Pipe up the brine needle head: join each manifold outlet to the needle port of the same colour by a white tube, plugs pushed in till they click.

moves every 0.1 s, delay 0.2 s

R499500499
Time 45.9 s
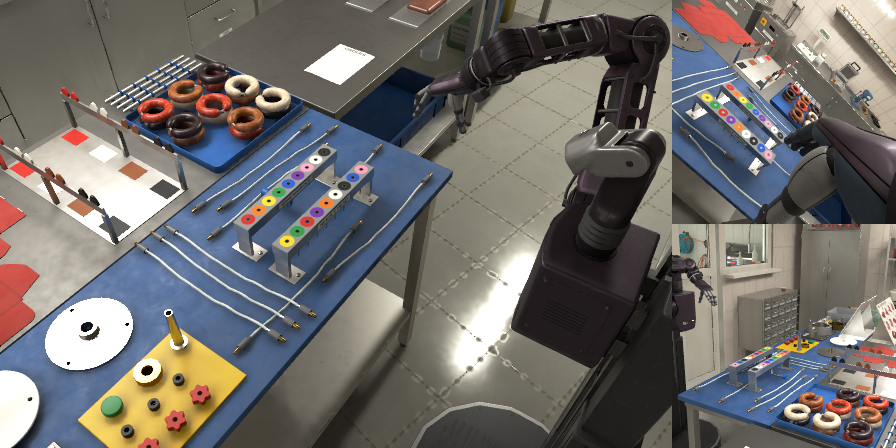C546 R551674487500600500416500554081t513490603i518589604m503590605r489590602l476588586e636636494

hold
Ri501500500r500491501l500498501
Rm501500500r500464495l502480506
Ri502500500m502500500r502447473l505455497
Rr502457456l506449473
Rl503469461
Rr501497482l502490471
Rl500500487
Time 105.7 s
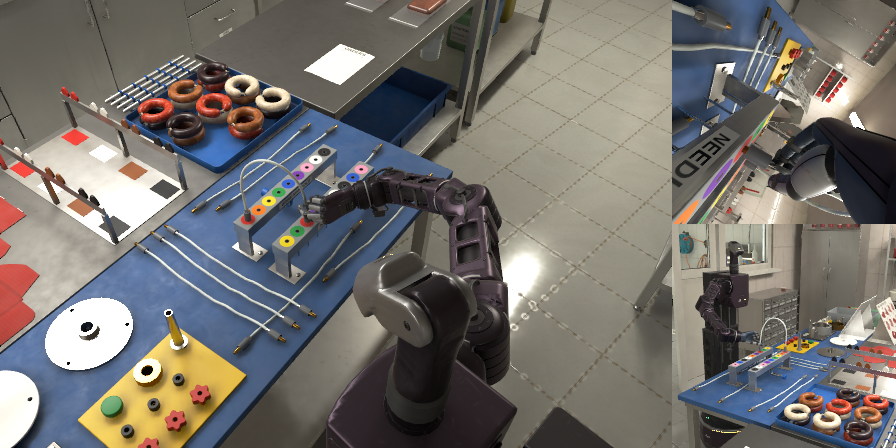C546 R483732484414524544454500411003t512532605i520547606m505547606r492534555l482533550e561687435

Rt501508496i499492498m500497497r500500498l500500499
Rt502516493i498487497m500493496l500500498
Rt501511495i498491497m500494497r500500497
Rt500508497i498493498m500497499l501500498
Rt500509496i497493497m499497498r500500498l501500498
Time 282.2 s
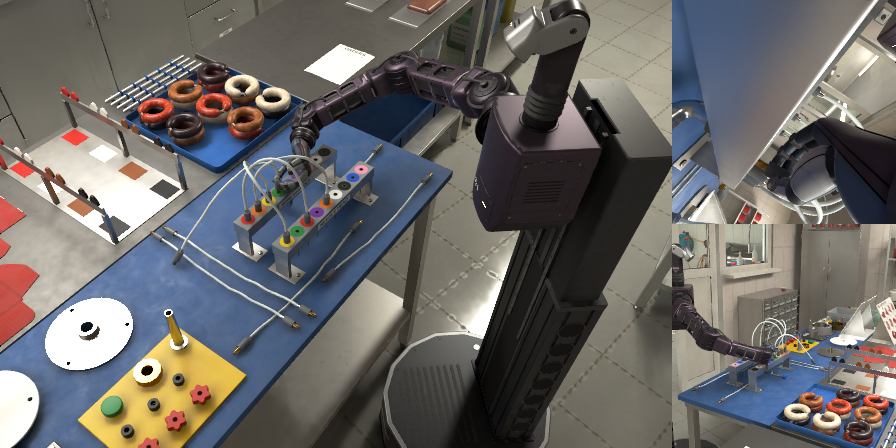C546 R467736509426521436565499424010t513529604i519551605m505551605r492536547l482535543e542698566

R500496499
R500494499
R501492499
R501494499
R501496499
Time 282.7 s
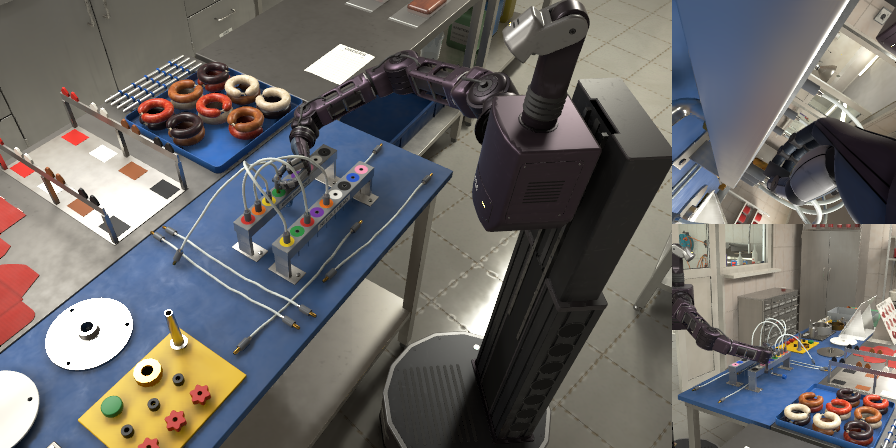C546 R467735509426521436565499424010t513528604i519551605m505551605r492536547l482535543e542698567

hold
hold
R500501498499500500500
R500503498498500500500
R501505498497500500500
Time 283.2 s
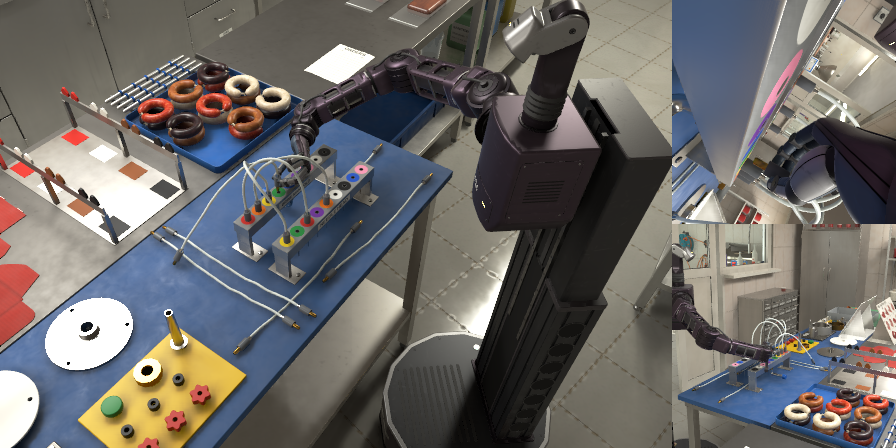C546 R467734509426521436565499424010t513528604i519551605m505551605r492536547l482535543e543697567

R501506498497500500500
R501506498
R501504498
R501502499
hold
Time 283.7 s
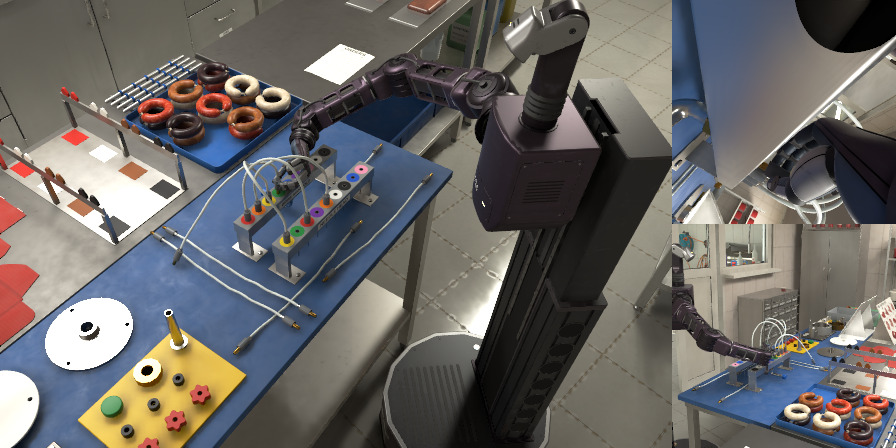C546 R467736508426519435565496424010t513528604i519551605m505551605r492536547l482535543e542699566

hold
hold
hold
R500498499
R500495499
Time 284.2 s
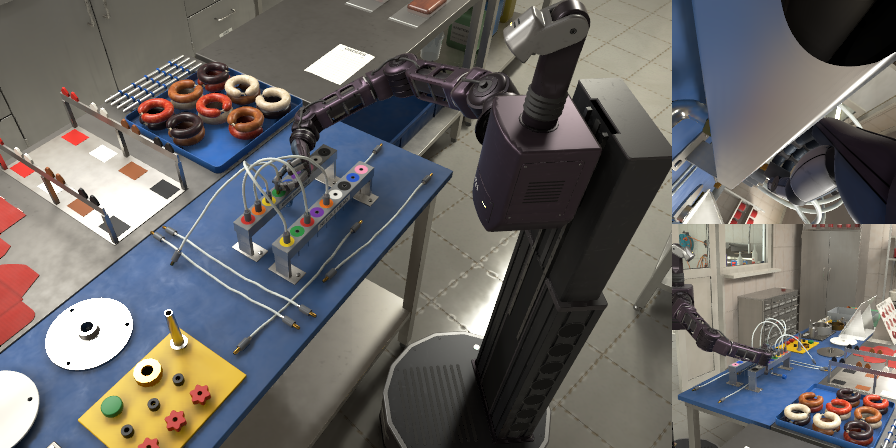C546 R467736508426518435565496424010t512528604i519551605m505551605r492536547l482535543e542699566

R500492499
R501491499
R501494499
hold
hold
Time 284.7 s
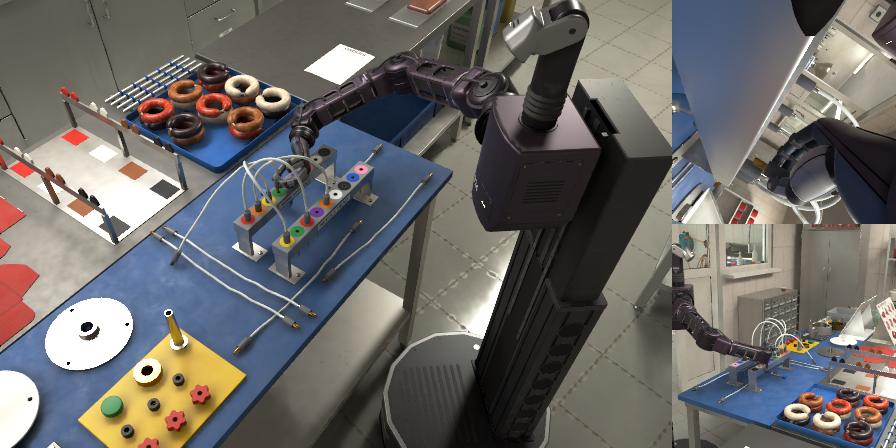C546 R467733508426519436565496424010t513528604i519551605m505551605r492536547l482535543e543698566

hold
R501501500504500498500
R501502500507500496500
R501504500508500496500
R501505500507500497500
R501505500
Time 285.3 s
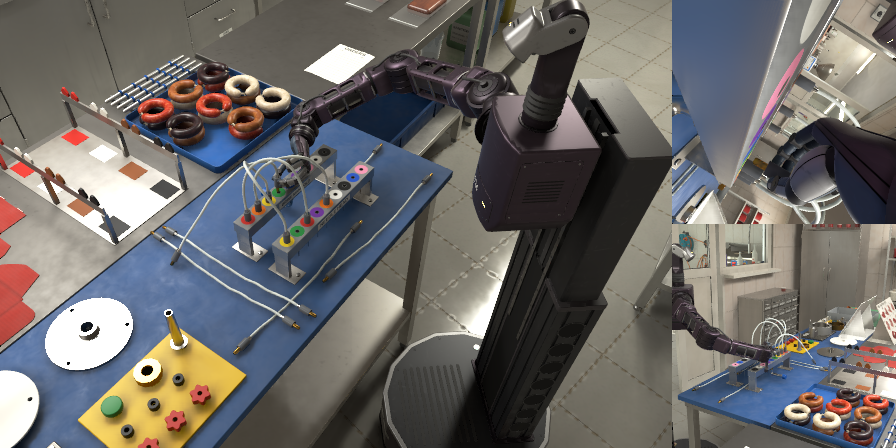C546 R467734509426523436565497424010t513528604i519551605m505551605r492536547l482535543e542697567

R501503500502500499500
R501502499
Rm499489495
hold
hold
